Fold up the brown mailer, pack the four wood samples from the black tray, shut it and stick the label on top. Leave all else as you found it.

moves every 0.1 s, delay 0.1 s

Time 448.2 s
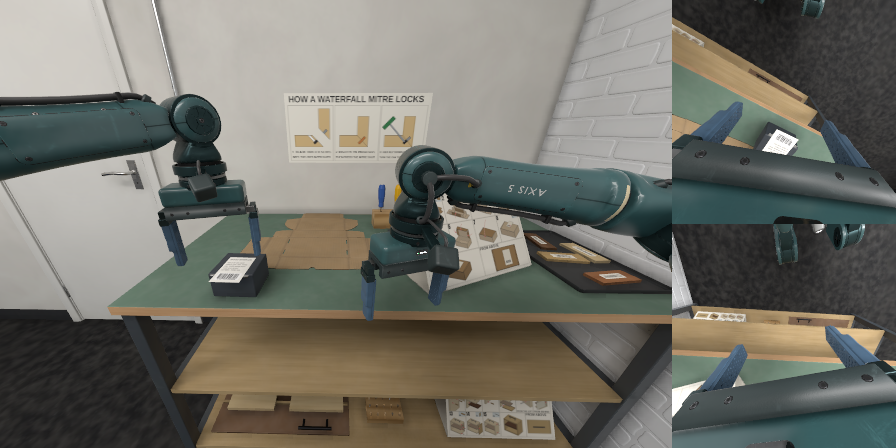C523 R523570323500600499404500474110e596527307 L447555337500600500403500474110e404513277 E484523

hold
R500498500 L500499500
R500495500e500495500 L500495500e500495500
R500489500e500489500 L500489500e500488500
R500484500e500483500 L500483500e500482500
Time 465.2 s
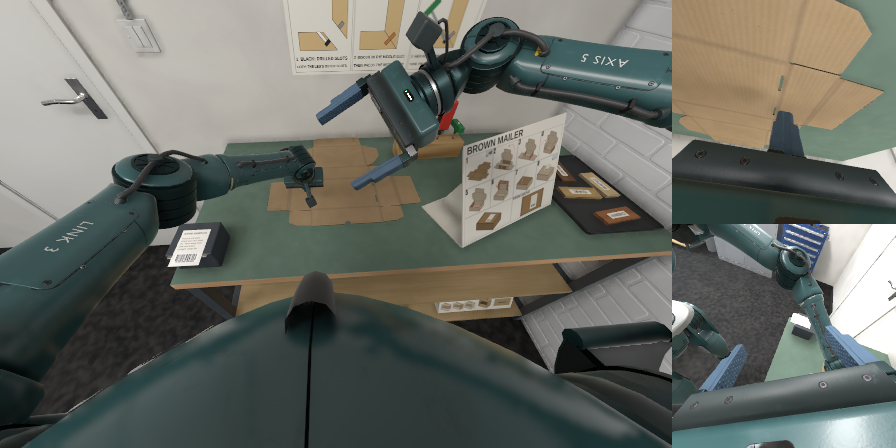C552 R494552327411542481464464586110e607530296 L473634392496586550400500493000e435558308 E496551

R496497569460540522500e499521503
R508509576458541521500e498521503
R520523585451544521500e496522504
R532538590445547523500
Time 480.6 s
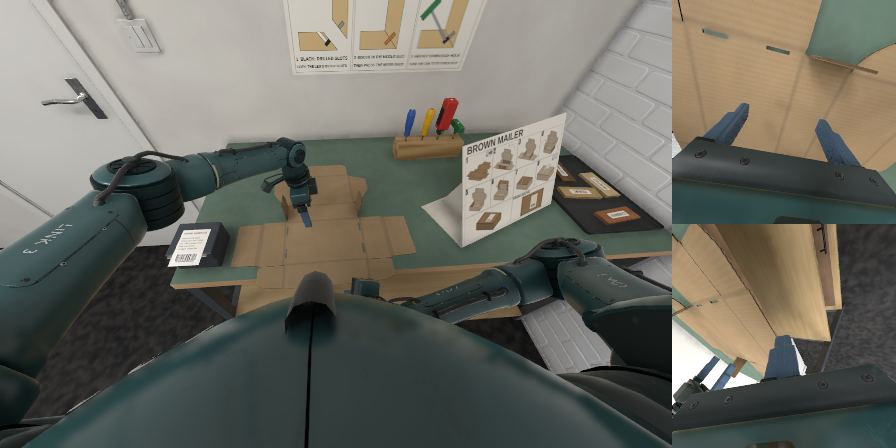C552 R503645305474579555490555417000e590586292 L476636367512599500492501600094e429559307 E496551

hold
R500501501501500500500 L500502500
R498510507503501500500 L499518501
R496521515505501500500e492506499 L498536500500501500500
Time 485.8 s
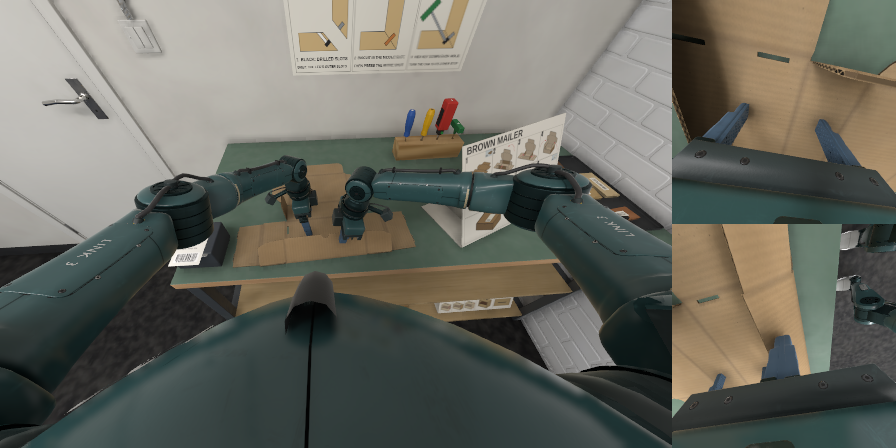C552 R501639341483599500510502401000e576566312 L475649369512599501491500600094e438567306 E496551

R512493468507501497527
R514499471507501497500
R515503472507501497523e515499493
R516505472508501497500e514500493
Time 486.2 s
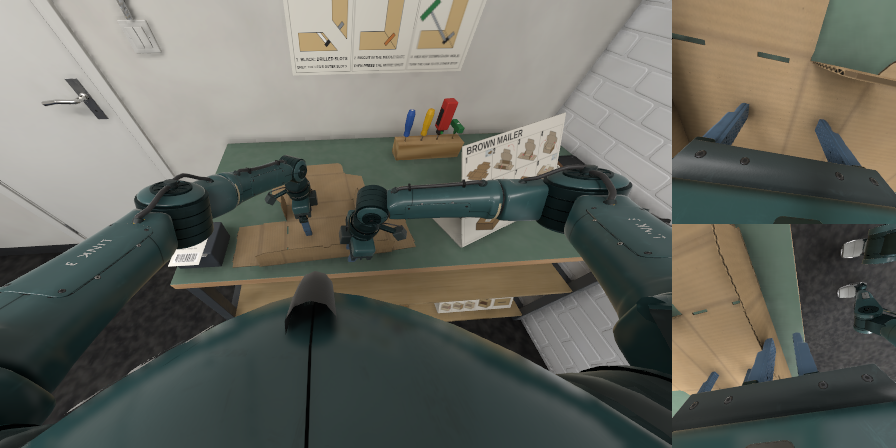C552 R507636328487599511508512401030e585563309 L475649369511599501491500600094e438567306 E496551

R515505474507500497500
R509504483504500498500
R503502495
hold
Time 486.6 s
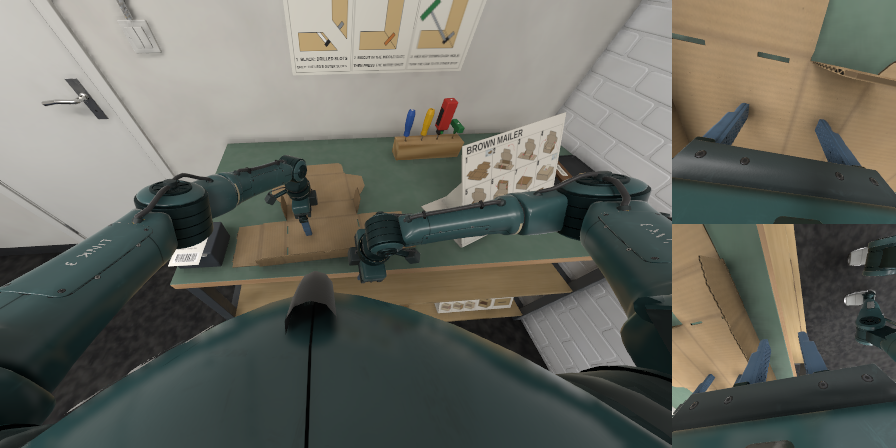C552 R512638319490597520509521403039e590564306 L475649369511599501491500600094e438567306 E496551

hold
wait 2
R500501502
R500502502
hold
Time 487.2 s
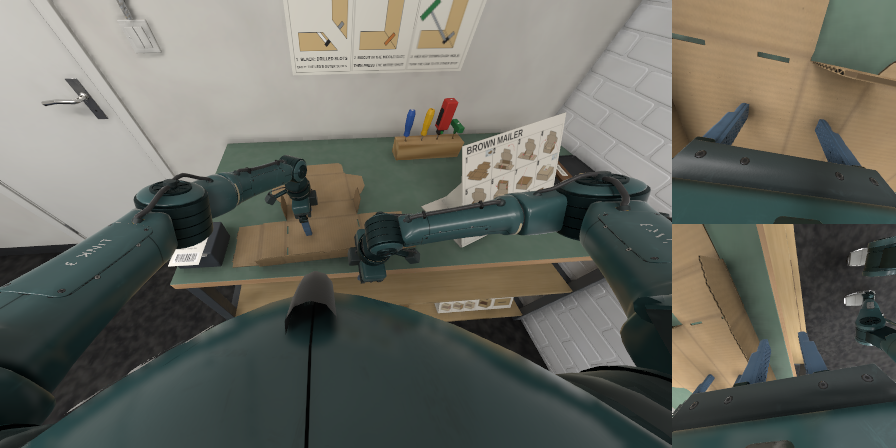C552 R512638319491598520509521403039e590564306 L475649369511599501491500600094e438567306 E496551

hold
hold
R519510500502500498514 L500510499
R538520500504500496526 L500511499
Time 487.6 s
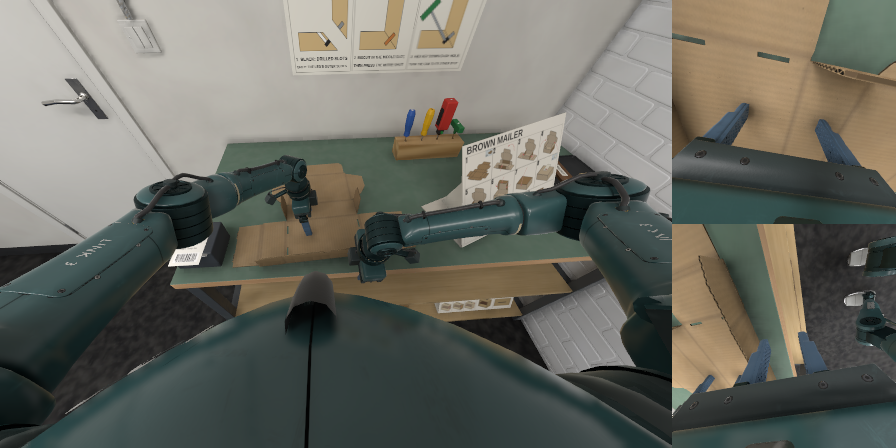C552 R512638320491598520509521403040e590564306 L475649369511599501491500600094e438567306 E496551

R547524502505500496500
R541520506505500496500
R528509515
R514499525
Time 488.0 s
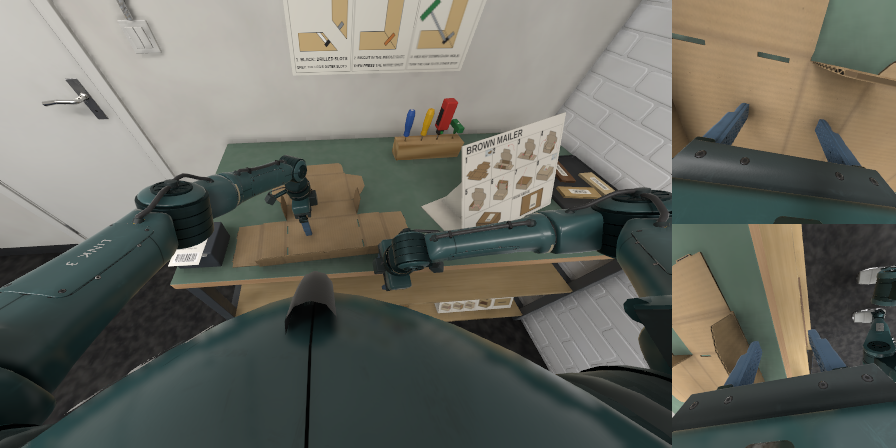C552 R530647321497596527510527404065e600565298 L475649369511599501491500600094e438567306 E496551

R501493531e495489508
R492492531
R484493527
R477494523
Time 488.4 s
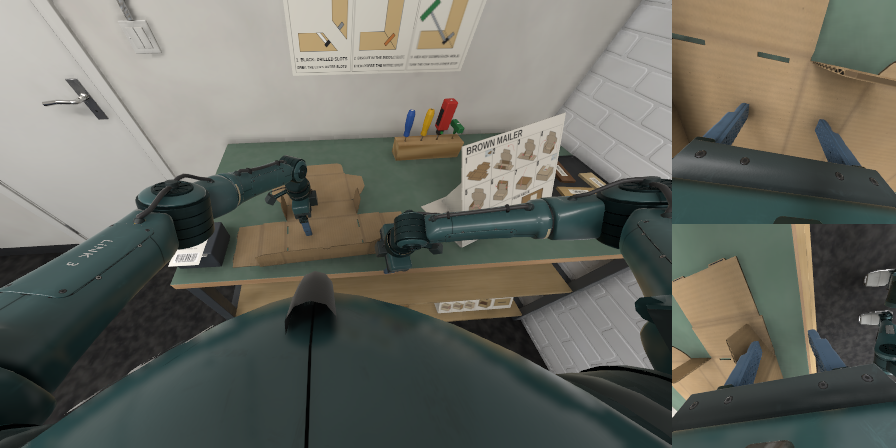C552 R530644332497596527510527404065e600561300 L475649369511599501491500600094e438567306 E496551

R472495516
R469497510500499500489
R471499504498499499500
R475500502495500499479
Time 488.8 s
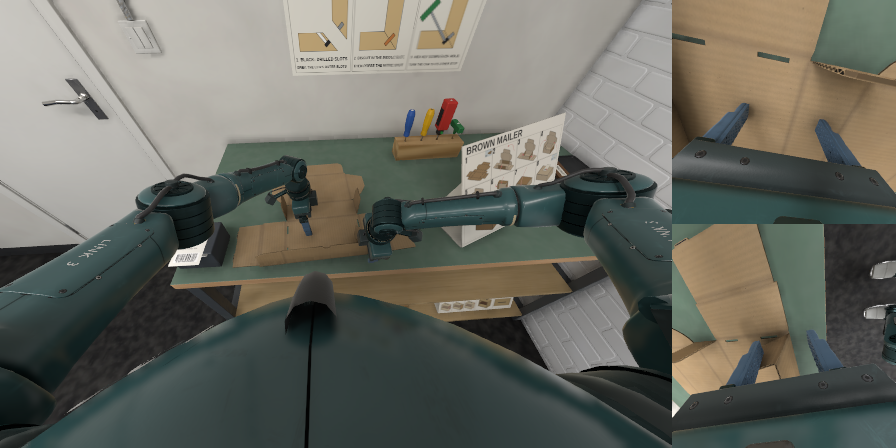C552 R518642338497596526510527404057e590562306 L475649369511599501491500600094e438567306 E496551

R480501501495500500500
R483502500496500500482
R485503497
R487502496499500500482
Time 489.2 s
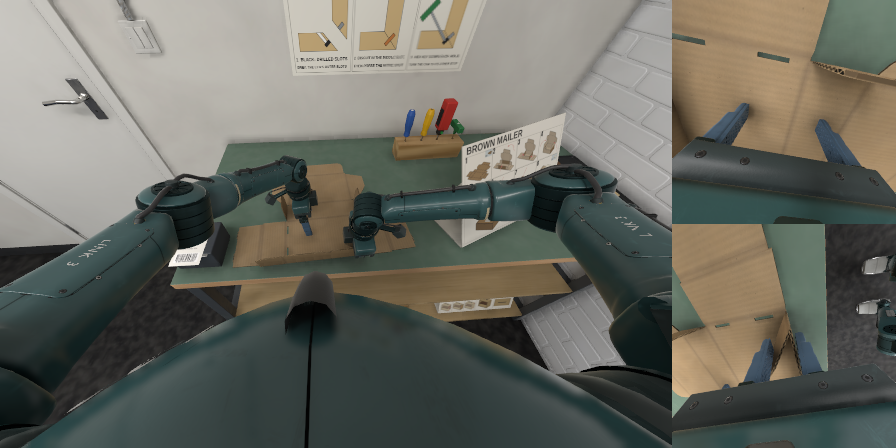C552 R510642338498598521510521403028e582564310 L475649369511599501491500600094e438567306 E496551

R492502496
R497502497500500500481
R499502497
R500502496e500497501
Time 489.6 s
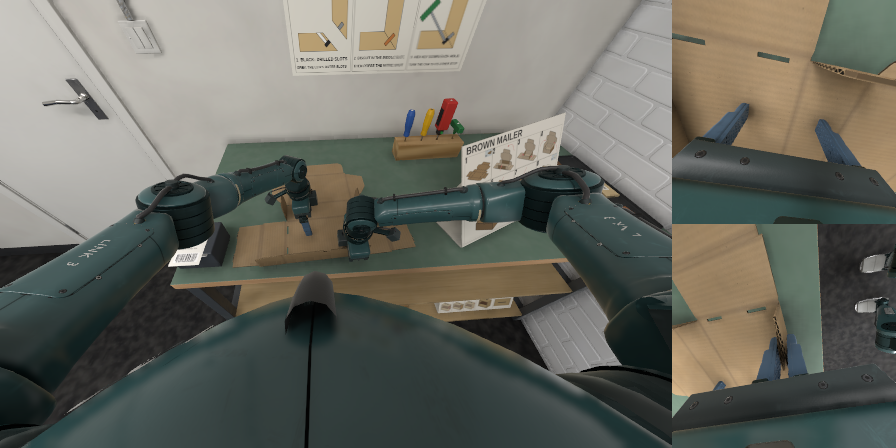C552 R508643336498598521510521403010e579565311 L475649369511599501491500600094e438567306 E496551

hold
hold
hold
L500506499
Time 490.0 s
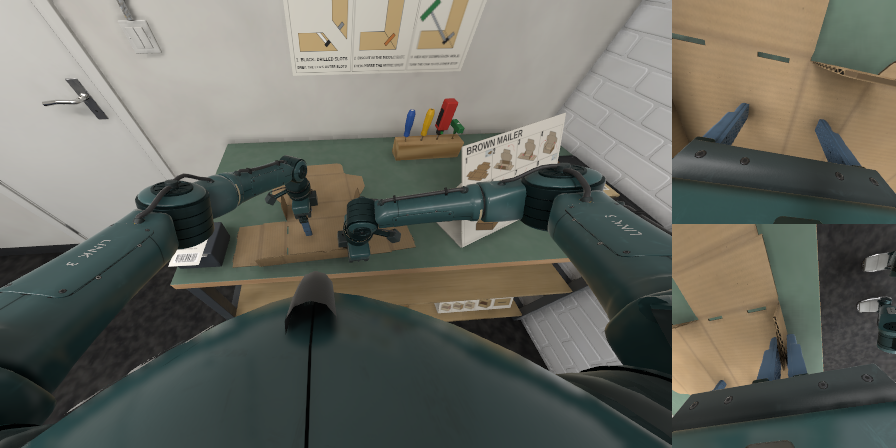C552 R508643336498597522510522403010e579564311 L475649369511599501492500600094e438567306 E496551

R500502496 L500501499
R499502491498501500500 L501500495500502499500
R499502486498502500500 L502500491500503499500
R499502484499502500500 L503500490500503500500
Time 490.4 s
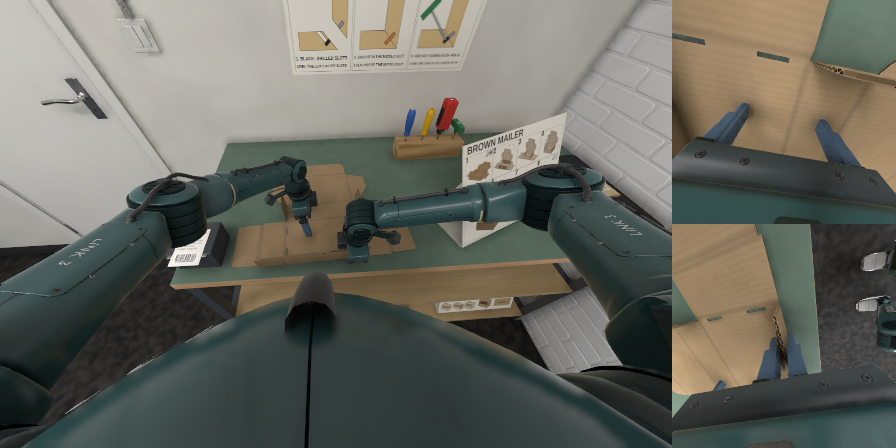C552 R507642333498598522508522403010e579564310 L476649367512599501493500600094e435567305 E496551

R499502485499502500500 L502501491500503500500
R499502490 L501505494
R500501496499500500510 L500509497
R500500499499500500504 L500510499
